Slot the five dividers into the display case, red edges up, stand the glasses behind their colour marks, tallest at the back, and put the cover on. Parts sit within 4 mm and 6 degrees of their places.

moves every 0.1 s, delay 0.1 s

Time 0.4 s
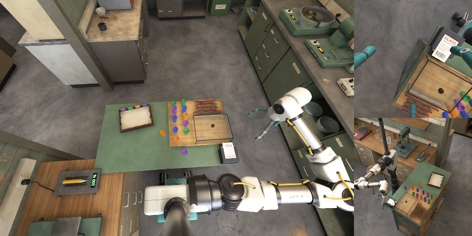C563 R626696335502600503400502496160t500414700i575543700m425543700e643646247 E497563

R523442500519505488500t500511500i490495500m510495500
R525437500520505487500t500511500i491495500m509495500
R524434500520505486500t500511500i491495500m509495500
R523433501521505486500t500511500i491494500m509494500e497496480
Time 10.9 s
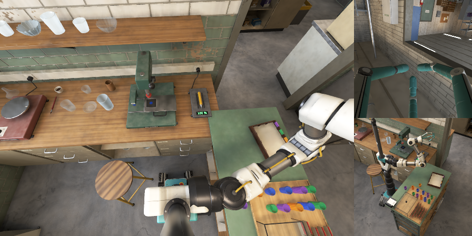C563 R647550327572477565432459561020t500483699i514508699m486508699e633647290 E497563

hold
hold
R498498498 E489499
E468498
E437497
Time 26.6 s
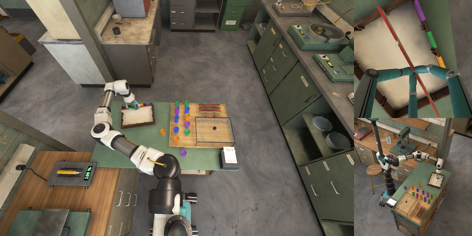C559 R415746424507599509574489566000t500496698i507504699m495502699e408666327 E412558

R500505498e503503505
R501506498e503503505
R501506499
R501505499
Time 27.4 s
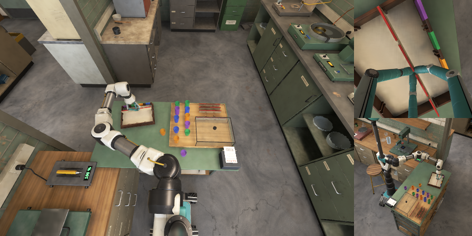C559 R415750424505599509574490566000t500496698i507504699m496502699e408667327 E412558

R504506499500500504500
R503505499
R503506499500500503500
R503506499
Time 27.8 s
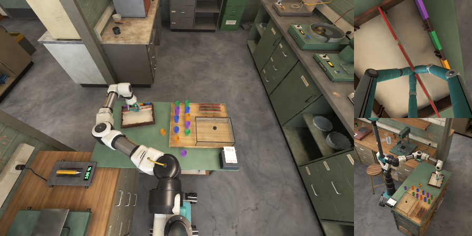C559 R415752424502600509575493566000t500495698i507504699m496502699e409667327 E412558

R502505499
R502503498
hold
hold
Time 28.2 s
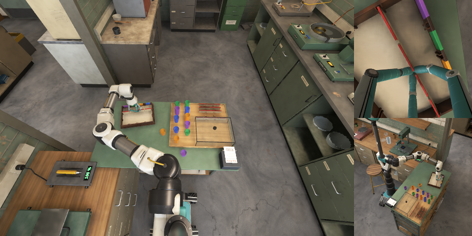C559 R415754424501600509575494566000t500495698i507504699m496502699e409667328 E412558

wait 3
R501497499t500508497i488493495m511494495
Rt500501500i499499500m501499500
R501496499t500499500i501500500m499500500
R501495499t500499500i501501500m499501500
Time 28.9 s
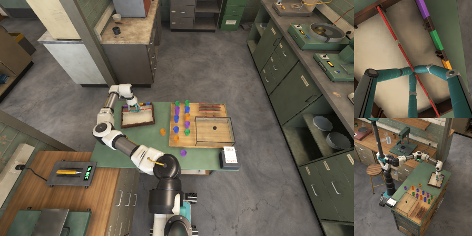C559 R415754424501600509575494566000t500495698i508504699m495502699e409668328 E412558

R501489499t500498499i501501499m499501499
R502482498t500498500i501501500m498501500
R506469498499500500500t500493500i506503499m493504500
R514459497t500493501i505503500m493504501e502477508
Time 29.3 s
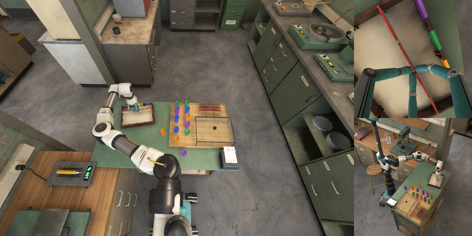C559 R415751424501600508575494566005t500492698i510506699m493503699e409666327 E412558

R529454496498501500500t500494501i503502500m495504500
R544455494497502500500
R558463492496503500500m499501500
R565471492496503499500t500499500
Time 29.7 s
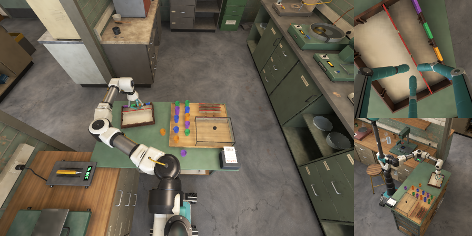C559 R423738423501600507575495566019t500485699i514508699m486508699e409658328 E412558

R570480492496503499500e514489521
R572486491496503499500
R573491491496503500500
R574495490496503500500
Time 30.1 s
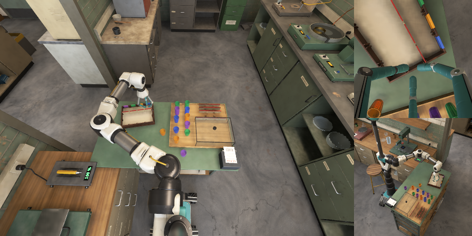C559 R444732420501600503577497563020t500484699i514508699m486508699e412654333 E412558

R574496491496503499500
R574497491496503499500e527500533
R574498491496503499500
R574499491496503500500
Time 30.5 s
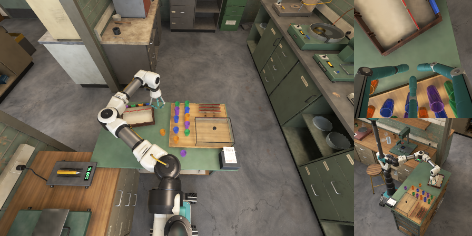C559 R467731417502600498580500561020t500484699i514508699m486508699e418654342 E412558

R573498491497503500500
R574498491497504500500
R573499490496503499500
R574499490496503499500
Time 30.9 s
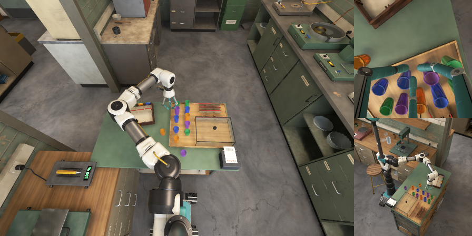C559 R491729415501600494582502558020t500484699i514508699m486508699e428652352 E412558

R574499491496503500500e550503534
R574499491497503500500e552500532
R574499491497503500500e556501531
R573499490497503500500
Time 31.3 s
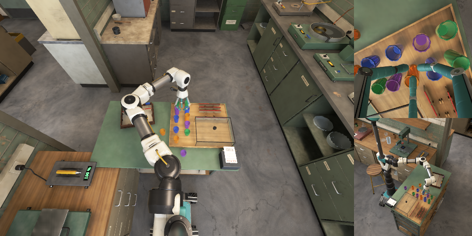C559 R514729412501599490584505554020t500484699i514508699m486508699e443653363 E412558

R573499490496503500500
R573499490496503500500
R574499491496503500500
R574500491497503500500
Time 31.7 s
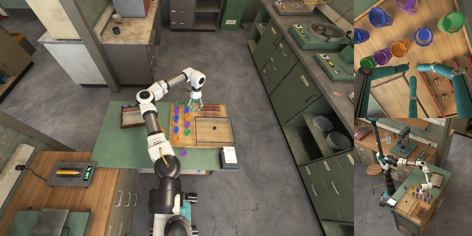C559 R537730409500599485585507551020t500484699i514508699m486508699e461654371 E412558

R573503491497503500500
R570508491497503500500
R559520492
R544532493498502499500
